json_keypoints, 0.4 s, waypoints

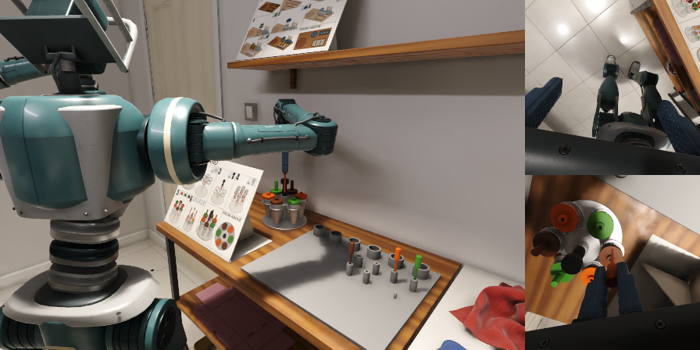R 471 -426 239, -1 0 -100, -100 4 1, 12. L 309 170 389, 0 0 -100, 0 -100 0, 110. Base. Camera -552 -432 511, 96 8 -28, 8 -100 -1
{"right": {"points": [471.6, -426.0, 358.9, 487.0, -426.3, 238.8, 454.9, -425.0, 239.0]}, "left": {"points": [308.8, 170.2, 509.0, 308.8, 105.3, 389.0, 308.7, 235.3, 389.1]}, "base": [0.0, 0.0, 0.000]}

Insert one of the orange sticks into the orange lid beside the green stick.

{"right": {"points": [535.0, -361.1, 367.5, 543.7, -360.8, 247.4, 523.7, -361.0, 247.6]}, "left": {"points": [308.9, 170.3, 509.1, 308.8, 105.3, 389.1, 308.7, 235.3, 389.1]}}
